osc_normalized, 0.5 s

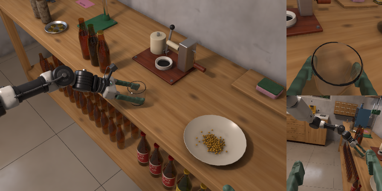R 423 -216 363, 2 98 -20, 95 5 30, 124. L 760 370 41, 76 -42 -50, -49 -87 0, 74. Camera 209 -292 904, 46 53 -71, 74 -68 -2

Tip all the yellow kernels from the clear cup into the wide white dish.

[0.000, 0.000, 0.000, 0.000, 0.000, 0.000, -1.00, 0.000, 0.000, 0.000, 0.000, 0.000, 0.000, -0.49]
